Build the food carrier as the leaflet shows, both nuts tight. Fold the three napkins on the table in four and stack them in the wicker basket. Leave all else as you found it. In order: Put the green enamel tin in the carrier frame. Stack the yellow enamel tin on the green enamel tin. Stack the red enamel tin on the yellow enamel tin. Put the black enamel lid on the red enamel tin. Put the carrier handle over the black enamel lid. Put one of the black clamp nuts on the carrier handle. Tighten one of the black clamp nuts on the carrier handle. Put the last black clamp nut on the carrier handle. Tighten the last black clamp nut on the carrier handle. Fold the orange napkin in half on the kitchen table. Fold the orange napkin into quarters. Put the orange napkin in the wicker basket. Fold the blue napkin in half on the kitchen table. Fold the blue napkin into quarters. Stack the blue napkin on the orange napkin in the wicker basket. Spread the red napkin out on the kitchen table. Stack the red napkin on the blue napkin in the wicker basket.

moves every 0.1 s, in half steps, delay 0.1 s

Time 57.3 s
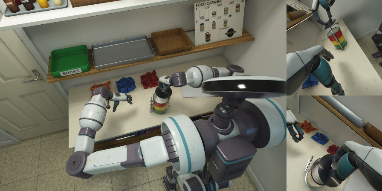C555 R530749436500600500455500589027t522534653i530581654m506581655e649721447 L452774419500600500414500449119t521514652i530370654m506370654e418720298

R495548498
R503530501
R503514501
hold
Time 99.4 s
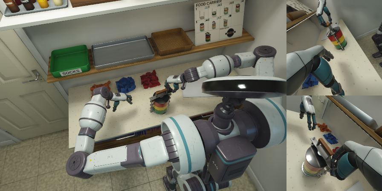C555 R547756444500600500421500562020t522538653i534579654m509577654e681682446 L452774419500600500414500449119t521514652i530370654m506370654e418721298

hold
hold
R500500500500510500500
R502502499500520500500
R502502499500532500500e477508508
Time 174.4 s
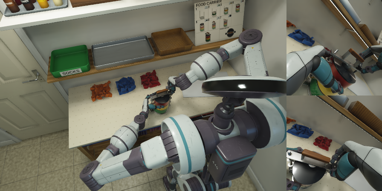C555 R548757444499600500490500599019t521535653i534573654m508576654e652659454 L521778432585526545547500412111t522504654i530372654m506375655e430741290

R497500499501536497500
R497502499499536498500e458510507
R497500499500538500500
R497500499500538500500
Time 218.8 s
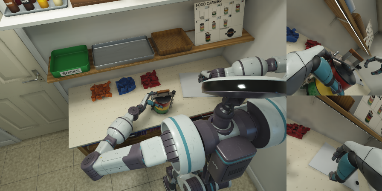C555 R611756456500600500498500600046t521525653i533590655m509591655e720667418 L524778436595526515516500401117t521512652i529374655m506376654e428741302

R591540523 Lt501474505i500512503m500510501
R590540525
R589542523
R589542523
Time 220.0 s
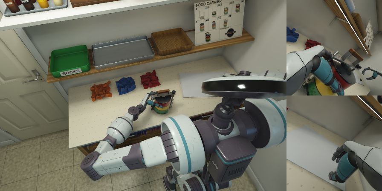C555 R668781472500600499497501600046t521525653i533590655m509591655e746682373 L524778436595526515515500401116t521511653i529373654m506375654e428741302

R589540523 Lt500474505m500512501
R585544525
R580556520
R568564518
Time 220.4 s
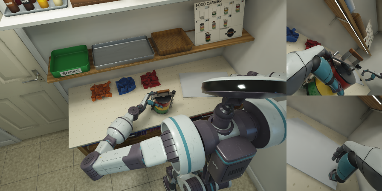C555 R686789477499600500497500600046t521525653i533590655m509591655e747682368 L524778436595526515515500401117t521511652i529373654m506375654e428741302

R547562513
R524548508
R507528502
hold
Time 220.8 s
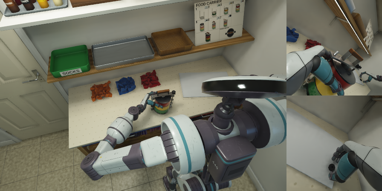C555 R694801480499600499497501600046t521525653i533590655m509591655e746682372 L524778436595526515515500401117t521511652i529373654m506375654e428741302

R500500500
hold
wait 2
R500510500
R498520501t500502500i500499500m500498500
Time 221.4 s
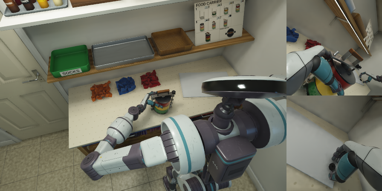C555 R694802480500600500497500600046t521525653i533590655m509591655e746682373 L524778436595526515515500401117t521511652i529373654m506375655e428741302

R498518501t500505500i500495500m500495500
Rt500508500i500492500m500491500
Rt500510500i500489500m500489500
Rt500511500i500489500m500489500
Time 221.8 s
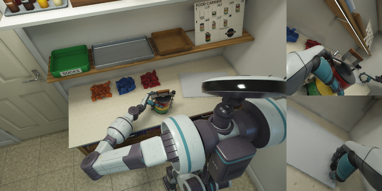C555 R694804480500600500497500600037t521529653i533587655m509586655e745683375 L524778436595526515515500401117t521511652i529373654m506375655e428741302

Rt500510500i500488500m500489500
Rt500503500i500498500m500494500
Rt500504498i500498499m500498498
Rt501511496i499497498m500496497
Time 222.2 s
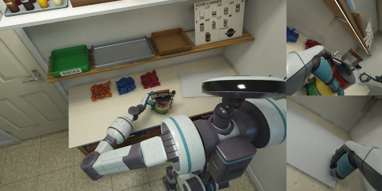C555 R694804480500600500497500600021t521535654i534577655m509576656e745683375 L524778436595526515515500401117t521511653i529373654m506375655e428741302

Rt502514496i499495498m500495497
Rt501510497i499496498m500496498
Rt501511498i499494499m499494498
hold
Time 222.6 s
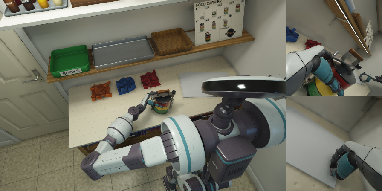C555 R694804480500600500497500600020t522537653i534577654m509577654e745683375 L524778436595526515515500401117t521511653i529373654m506375655e428741302

Ri499494499
Rt501512497i499494498m500494498
hold
hold
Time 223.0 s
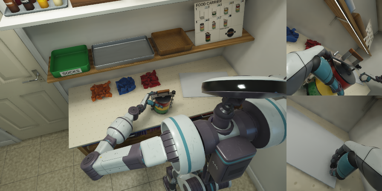C555 R694804480500600500497500600020t522537653i534577655m508577654e745683375 L524778436595526515515500401117t521511653i529373654m506375655e428741302

R503502501t501513496
Ri499493498m500493497
hold
Rt501514496
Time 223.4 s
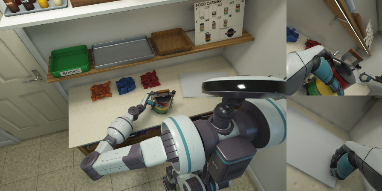C555 R694804480500600500497500600020t522537653i534577655m509577655e745683375 L524778436595526515515500401117t521511653i529373654m506375655e428741302

hold
hold
R500480500t501515496
R498456501i499492498
R494426500500494500500m500492497
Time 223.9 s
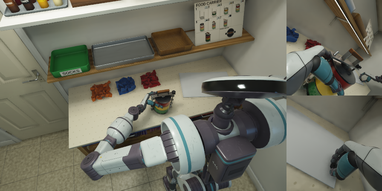C555 R694803480500600500497500600019t522537653i534577655m509576654e746682374 L524778436595526515515500401117t521511652i529373654m506375655e428741302

R482410496500488500500
R465406491500486500500
R444416486500484500500
R430426483500482500500 Lt499474505i501511503
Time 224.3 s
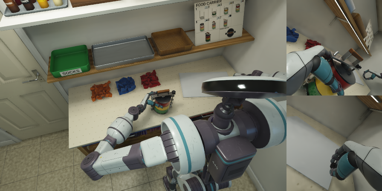C555 R690785479500600500491500600019t522537653i534576655m509576654e748681365 L524778436595526515515500401116t521511653i529373654m506375655e428741302

R421434482498484501500
R416440479498486501500
R412446479498486501500
R409452477498486501500
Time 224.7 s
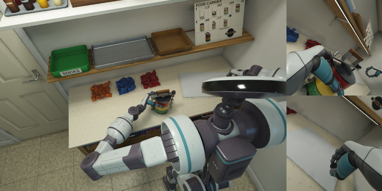C555 R674771475500600501479500598019t522537653i534576655m509576654e749680363 L524778436595526515516500401117t521511652i530373654m506375655e428741302

R409456477498486501500
R409458477500486500500
R406460476500486500500
R404464475498486501500
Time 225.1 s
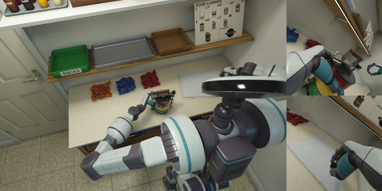C555 R655761469501600500469500595019t522537653i534576655m509576654e747679369 L524778436595526515516500401117t521511652i530373654m506375655e428741302

R404466475498486501500
R404468475501486502500
R404470475501486502500e475490566
R402472476498484501500
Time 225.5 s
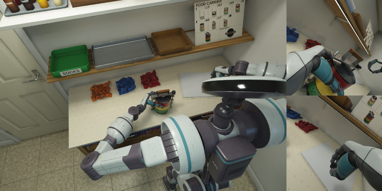C555 R635753464500600500460500592019t522537653i534576655m509576654e743679381 L524778436595526515515500401117t521511652i530373654m506375655e428741302

R398472475498482501500
R398478475498482501500
R402478476500484500500
R401476474500484500500
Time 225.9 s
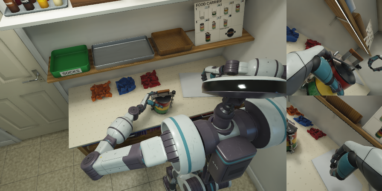C555 R614748458500600500449500586019t522537653i534576655m509576654e736677397 L524778436596526515515500401117t521511652i530373654m506375655e428741302

R401478474501484502500e441482583 Lt501474505i499511503
R400480476499482503500
R400480476498482501500
R399484475500484500500
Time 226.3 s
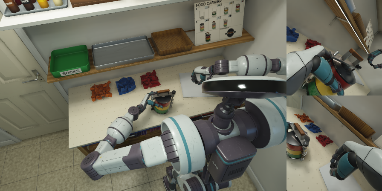C555 R595744453500600500441500581019t522537653i534576655m509576654e723674415 L524778436595526515515500401117t521511653i530373654m506375655e428741302

R399484475501484502500e415484577
R399488475501484502500e412482574
R400488476501484502500t502516496i498492497e408484569
R400492476500484500500
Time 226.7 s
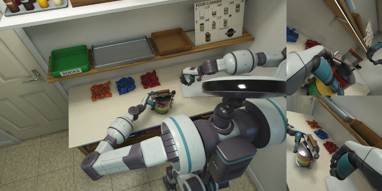C555 R571740447500600500430500572019t522537653i534576655m509576654e705670432 L524778436595526515515500401117t521511653i529372654m506375655e428741302

R398492477500484500500
R398496475499484503500e398496554
R398500475499484503500e398494547
R400500476501486502500e396498542
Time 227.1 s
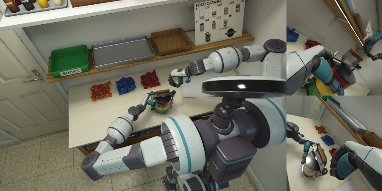C555 R549738442501600500422501563019t522537653i534576654m509576654e683669445 L524778436595526515515500401117t522511653i529372654m506375655e428741302

R400504476501488502500e395504538
R398508477501488502500e395506533
R401512478501488502500e395508527
R410524479501488502500e405518519
